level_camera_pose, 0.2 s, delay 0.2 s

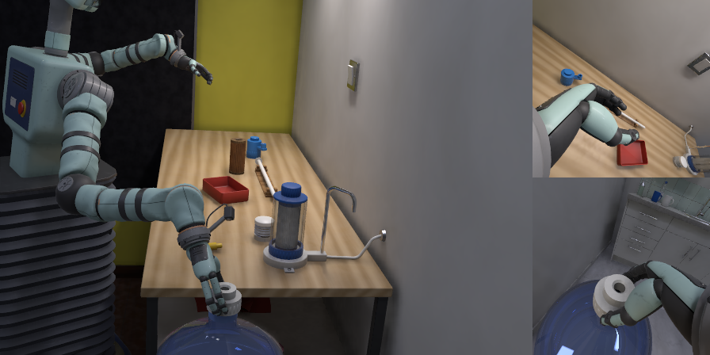R -44 572 993, 44 90 3, 2 2 -100, 58, tips 12 5 105, 18 76 106, 4 76 105. L -192 295 1981, 46 32 -83, -71 -42 -56, 37, tips 13 -15 104, 18 -64 105, 3 -64 105. Base. Camera 640, 2 31 95, 100 -7 0
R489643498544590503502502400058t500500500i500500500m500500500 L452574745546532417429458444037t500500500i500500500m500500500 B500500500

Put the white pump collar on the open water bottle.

R489648498544590502502502400043t503542489i499473497m500484497 L452574745546532417428458444037
